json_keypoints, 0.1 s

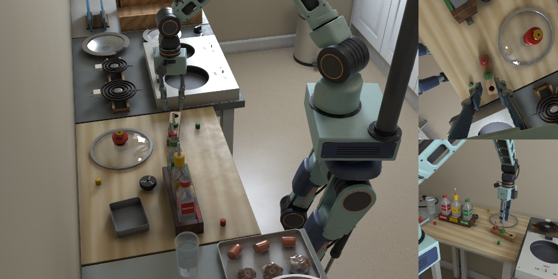R 513 -121 979, 0 1 -100, 100 0 0, 36. Base. Camera 378 1264 1972, 1 -77 -64, -100 -1 0
{"arm": {"points": [513.4, -121.4, 1098.8, 485.1, -120.7, 978.9, 540.8, -120.5, 978.7]}, "base": [0.0, 0.0, 0.000]}

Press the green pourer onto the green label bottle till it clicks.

{"arm": {"points": [513.5, -120.3, 1093.8, 485.2, -119.7, 973.8, 541.0, -119.5, 973.7]}}
